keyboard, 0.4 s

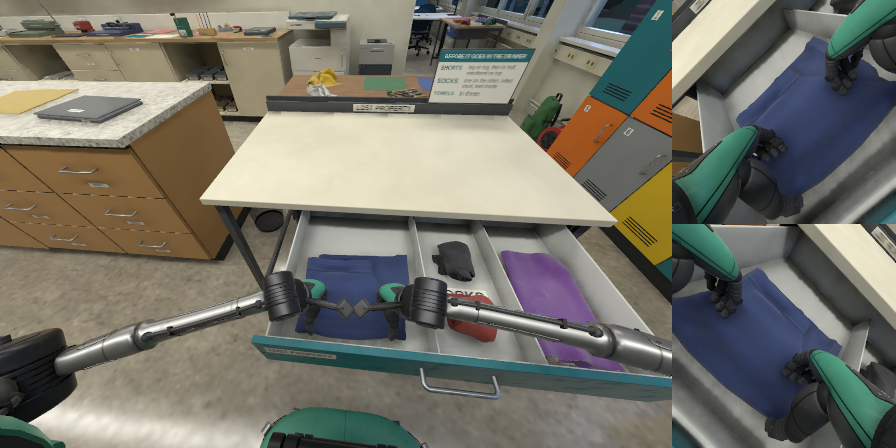R 111 554 200, -1 97 -25, -10 25 96, 62, tips 15 8 124, 20 85 125, 4 85 125, -13 86 122, -28 90 109. L -59 553 211, -2 97 -24, -23 -24 -94, 63, tips 15 -8 124, 21 -86 125, 4 -86 125, -12 -85 122, -28 -88 109. Base. Head 6 36. Camera 1231, -1 73 68, 100 2 0

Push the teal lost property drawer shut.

R> d1 r19 w1 L> r19 w1 e1 l1
